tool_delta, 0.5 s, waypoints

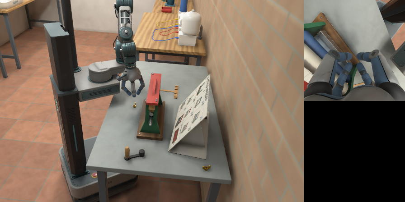R -62 776 1249, 11 99 -1, -11 2 99, 26, tips 0 -23 158, 23 0 157, 0 22 158, -22 0 158. Base. Camera 1693, 3 55 83, 100 -5 0

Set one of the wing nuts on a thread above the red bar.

R501579604496512454499t500500500i501500500m500500499r500500500 B500500500
